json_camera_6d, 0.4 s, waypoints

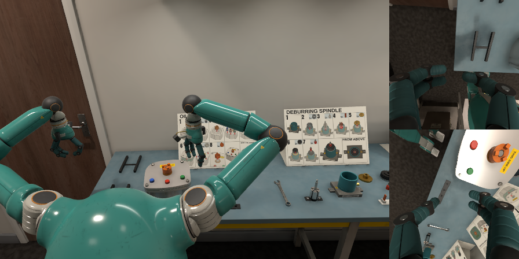R 4 116 1027, 5 87 49, -46 -41 79, 56, tips 0 -37 145, 12 36 147, -12 36 147. L -533 113 1103, 7 88 47, 100 -5 -7, 26, tips 0 22 129, 12 -21 130, -12 -21 131. Base. Camera 828, -6 -89 -46
{"right": {"position": [0.004, 0.116, 1.027], "rotation": [-0.885, 0.268, -0.380, -0.462, -0.412, 0.785], "gripper": 0.056, "thumb": [0.000, -0.037, 0.145], "index": [0.012, 0.036, 0.147], "middle": [-0.012, 0.036, 0.147]}, "left": {"position": [-0.533, 0.113, 1.103], "rotation": [0.038, -0.472, 0.881, 0.997, -0.046, -0.068], "gripper": 0.026, "thumb": [0.000, 0.022, 0.129], "index": [0.012, -0.021, 0.130], "middle": [-0.012, -0.021, 0.131]}, "base": [0.000, 0.000, 0.000]}

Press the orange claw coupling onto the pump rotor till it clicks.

{"right": {"position": [0.008, 0.115, 1.024], "rotation": [-0.886, 0.269, -0.378, -0.460, -0.406, 0.789], "gripper": 0.056, "thumb": [0.000, -0.037, 0.145], "index": [0.012, 0.035, 0.147], "middle": [-0.012, 0.036, 0.147]}, "left": {"position": [-0.533, 0.114, 1.104], "rotation": [0.038, -0.471, 0.881, 0.997, -0.046, -0.068], "gripper": 0.026, "thumb": [0.000, 0.022, 0.129], "index": [0.012, -0.020, 0.131], "middle": [-0.012, -0.021, 0.131]}, "base": [0.000, 0.000, 0.000]}
